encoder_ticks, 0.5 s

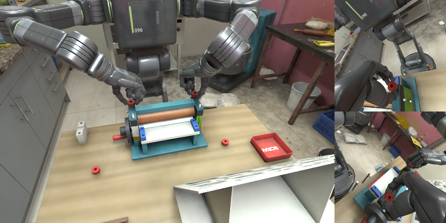R joints 96 41 -98 86 129 -70 -68, 460 -126 1061, 0 1 -100, -26 96 0, 15, tips 23 34 123, 24 64 125, 5 65 124, -10 41 59, -21 40 53. L joints 94 19 -96 61 130 -103 -112, 465 97 1062, 0 0 -100, 92 39 0, 20, tips 15 -29 124, 23 -65 125, 6 -64 125, -10 -40 66, -21 -39 59. Torso joints 366. Base. Camera 966 -115 1429, -75 17 -64, 23 97 -1
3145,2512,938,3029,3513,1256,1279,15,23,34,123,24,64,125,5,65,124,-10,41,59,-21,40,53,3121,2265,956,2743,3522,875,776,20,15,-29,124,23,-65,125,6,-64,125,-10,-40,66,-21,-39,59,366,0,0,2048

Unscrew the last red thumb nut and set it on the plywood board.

3115,2318,972,2792,3507,873,779,5,24,39,122,23,61,124,5,62,124,-10,42,56,-21,41,51,3160,2484,920,3038,3503,1311,1355,3,16,-46,119,23,-56,122,6,-55,122,-10,-40,60,-21,-40,55,365,0,0,2048
